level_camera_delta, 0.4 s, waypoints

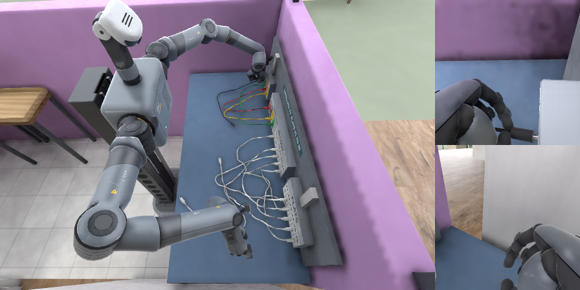R 79 842 87, 40 91 11, 10 8 -99, 6, tips 17 31 108, 25 62 109, 6 44 75, -13 40 66. L 235 919 1079, 36 93 -10, 55 -30 -78, 0, tips 14 -36 107, 24 -51 109, 6 -45 64, -14 -43 57. Base. Camera 984, -3 85 53, 100 4 0

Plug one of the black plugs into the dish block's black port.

R500500500500500500499t500500500i500500500m500499499r500500500 L507495499501501495501t504489495i499511493m500500500r500500500 B500500501
